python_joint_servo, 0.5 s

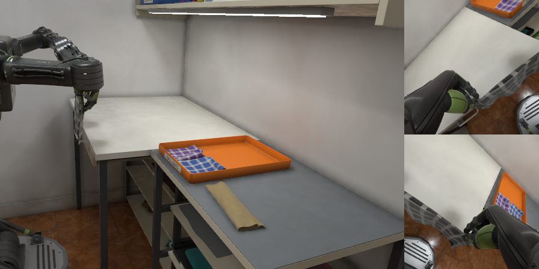R joints 90 32 -81 133 70 -100 95, 347 -61 971, -19 -1 -98, 98 5 -19, 0, tips 15 40 125, 24 50 126, 4 48 126, -10 43 56, -22 42 51. L joints 106 58 -98 139 76 -81 79, 347 167 971, -21 0 -98, -97 8 21, 0, tips 14 -40 125, 23 -52 126, 2 -49 125, -10 -43 56, -22 -41 51. Torso joints 385. Base. Camera 190 -1460 1318, 42 86 -30, 91 -42 7
right.servo_j([1.577, 0.553, -1.413, 2.322, 1.230, -1.739, 1.665])
right.gripper.move(0.000)
right.move_thumb(0.015, 0.040, 0.125)
right.move_index(0.024, 0.050, 0.126)
right.move_middle(0.004, 0.048, 0.126)
right.move_ring(-0.010, 0.043, 0.056)
right.move_little(-0.022, 0.042, 0.051)
left.servo_j([1.858, 1.004, -1.704, 2.431, 1.330, -1.415, 1.377])
left.gripper.move(0.000)
left.move_thumb(0.014, -0.040, 0.125)
left.move_index(0.023, -0.052, 0.126)
left.move_middle(0.002, -0.049, 0.125)
left.move_ring(-0.010, -0.043, 0.056)
left.move_little(-0.022, -0.041, 0.051)
torso.move(0.385)
base.move(0.000, 0.000, 0.000)

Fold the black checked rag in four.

right.move_thumb(0.017, 0.062, 0.116)
right.move_index(0.021, 0.040, 0.121)
right.move_middle(0.005, 0.037, 0.120)
right.move_little(-0.022, 0.041, 0.051)
left.move_thumb(0.018, -0.065, 0.115)
left.move_index(0.021, -0.040, 0.121)
left.move_middle(0.005, -0.039, 0.119)
left.move_ring(-0.010, -0.044, 0.055)
left.move_little(-0.021, -0.041, 0.051)
